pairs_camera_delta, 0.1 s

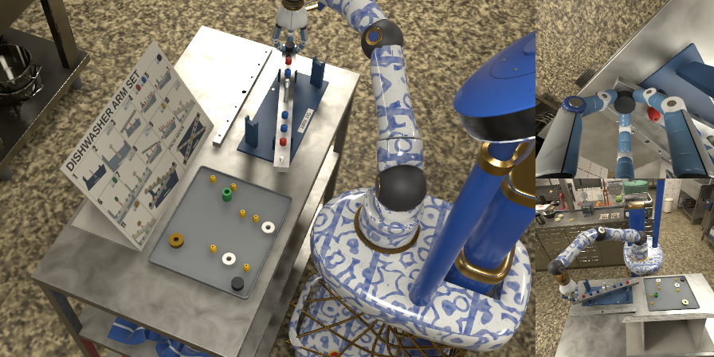R 63 -384 1814, -3 56 82, -8 82 -56, 26, tips 0 -20 147, 18 11 148, -18 11 147. Base. Camera 1360, 3 -56 -83

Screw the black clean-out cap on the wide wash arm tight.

position x=+0 y=+1 z=+1 rotation rx=+0.0 ry=+0.1 rz=+0.2 grip=-17 thumb thumb_x=+0 thumb_y=+11 thumb_z=-6 index index_x=-16 index_y=-10 index_z=-9 middle middle_x=+14 middle_y=-8 middle_z=-8
